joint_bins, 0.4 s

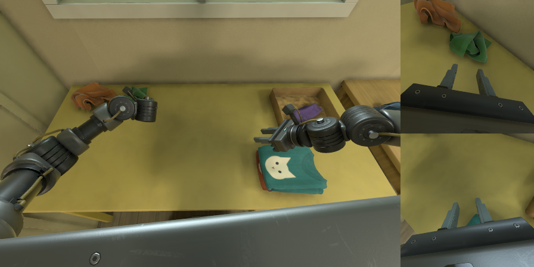R joints 65 72 -95 135 -27 -31 85, 428 -263 952, 50 45 -74, 67 -74 0, 38. L joints 48 22 -61 88 -44 -87 123, 659 215 898, 67 36 -64, 48 -88 0, 45. Torso joints 802. Base. Head -6 57. Camera 119 -7 1484, 54 -5 -84, -10 -100 0

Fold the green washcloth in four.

128 128 128 128 128 128 128 88 142 103 112 65 156 125 139 95 128 128 128 128 128 128
